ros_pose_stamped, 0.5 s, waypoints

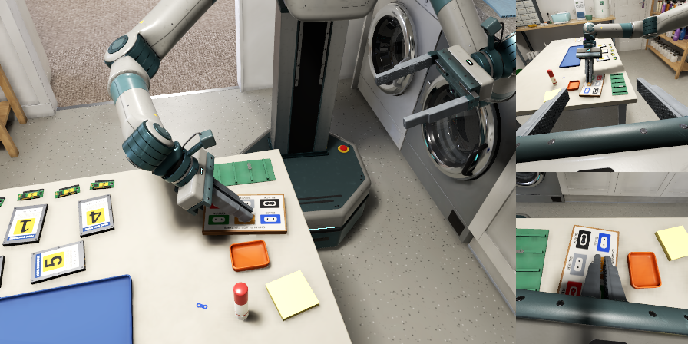R 682 -310 36, 6 65 -76, 100 -10 0, 6. L 579 8 232, 7 -95 -31, -100 -9 4, 128. Camera 1232 -356 736, -69 9 -72, 12 99 1
right_pose: {position: {x: 0.6818, y: -0.3103, z: 0.0364}, orientation: {x: -0.694, y: -0.630, z: -0.258, w: 0.236}}
right_gripper: {position: 0.0063}
left_pose: {position: {x: 0.5788, y: 0.0077, z: 0.2318}, orientation: {x: 0.605, y: -0.536, z: 0.424, w: 0.409}}
left_gripper: {position: 0.1280}

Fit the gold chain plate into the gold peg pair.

right_pose: {position: {x: 0.6818, y: -0.3103, z: 0.0324}, orientation: {x: -0.694, y: -0.630, z: -0.258, w: 0.235}}
right_gripper: {position: 0.0074}
left_pose: {position: {x: 0.5788, y: 0.0077, z: 0.2317}, orientation: {x: 0.605, y: -0.536, z: 0.424, w: 0.409}}
